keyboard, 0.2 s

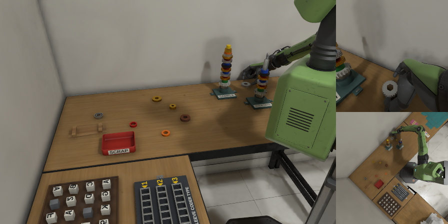R 422 677 1289, -50 83 -24, -41 1 91, 41, tips 15 9 116, 15 85 118, 6 44 74, -10 41 66. Base. Camera 704, -1 56 83, 100 2 0

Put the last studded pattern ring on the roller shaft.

> a5 f8 e3
